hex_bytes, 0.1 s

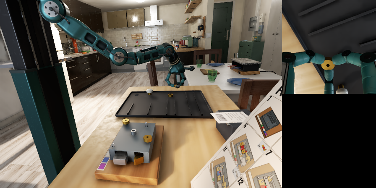R 196 300 944, -1 100 0, -87 0 -50, 19, tips 0 -19 136, 14 8 135, -17 10 136. Base. Camera 1154, -2 33 95, 100 7 0

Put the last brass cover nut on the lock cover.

8C48F47C77F17E2801F8280080E7F27ED7F27FA8147F97F8800800800
